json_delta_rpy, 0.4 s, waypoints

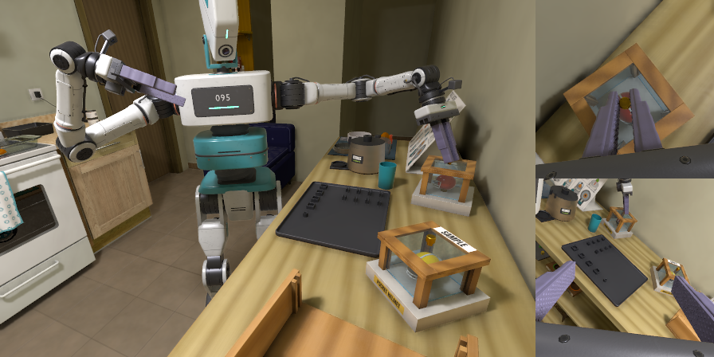R 372 -87 371, 0 92 -39, 94 14 32, 128. L 331 684 142, 44 21 -87, 42 -91 -1, 15. Base. Camera 1119 136 446, -92 0 -39, 2 100 -6

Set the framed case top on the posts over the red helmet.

{"right": {"position": {"x": -0.1, "y": 0.0, "z": 0.1}}, "left": {"position": {"x": 0.2, "y": 0.1, "z": -9.4}, "grip": 0.00}, "base": {"forward": -0.3, "left": 0.0, "turn_left": 0.0}}
